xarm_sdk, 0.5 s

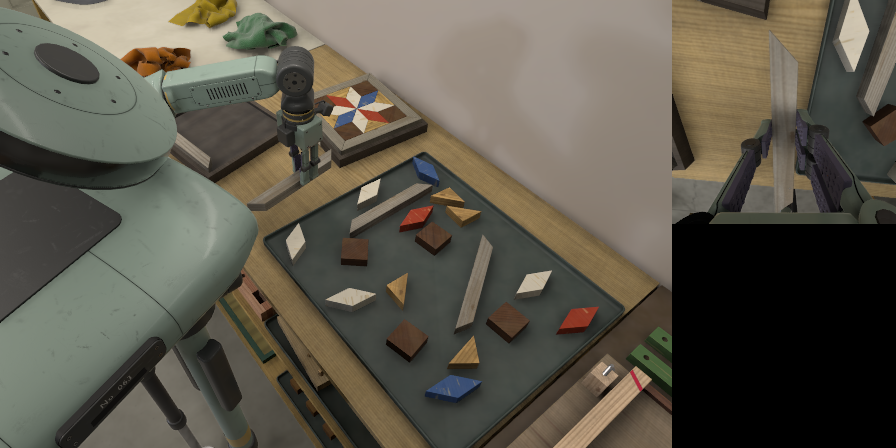R 581 46 104, 0 0 -100, -22 -98 0, 27. Base. Camera -64 -473 882, 54 36 -76, 55 -83 -1
arm.set_servo_cartesian([581.0, 45.7, 104.4, 179.8, 0.0, -12.5])
arm.set_gripper_position(188)
base.move(0.0, 0.0, 0.0)

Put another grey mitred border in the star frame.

arm.set_servo_cartesian([616.0, 172.2, 105.0, 180.1, 0.0, -11.7])
arm.set_gripper_position(0)
base.move(0.0, 0.1, 0.0)
